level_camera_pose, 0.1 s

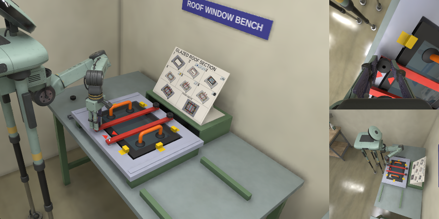R -258 820 1131, 0 100 0, 41 0 91, 33. Base. Camera 953, 5 53 85, 100 -8 0
R435705533500600500541500591033 B500500500

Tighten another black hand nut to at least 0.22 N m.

R436705533500600500578500562026
